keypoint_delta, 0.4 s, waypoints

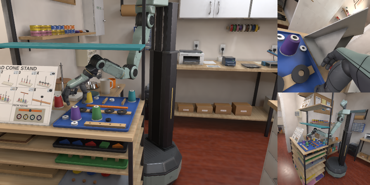R -363 420 1134, -11 99 3, -91 -9 -40, 64, tips 20 13 149, 31 96 150, 8 97 150, -14 49 80. Base. Camera 1327, 0 31 95, 100 0 0

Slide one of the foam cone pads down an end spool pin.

R534500458504494515544508471t500502500i500501500m500500500r500500500 B500500500
